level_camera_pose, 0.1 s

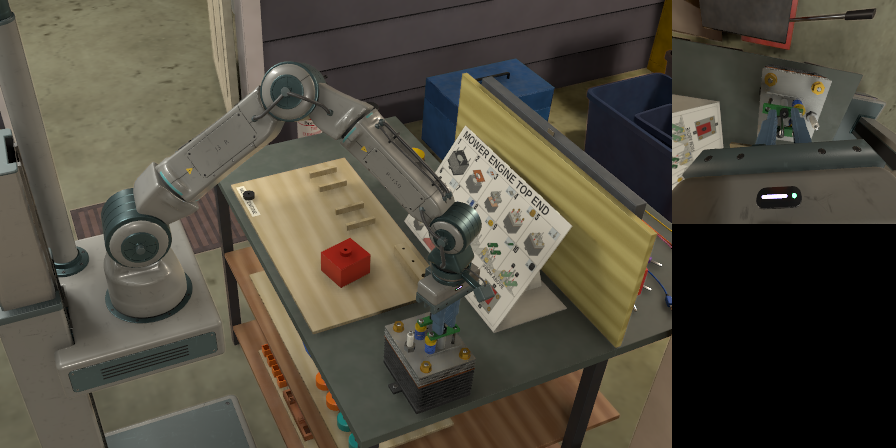R 198 1048 1025, 0 100 0, -79 0 -62, 20. Base. Camera 1926, 0 62 78, 100 0 0
R549762506500600500421500438020 B500500500

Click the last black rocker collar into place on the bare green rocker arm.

R549763506
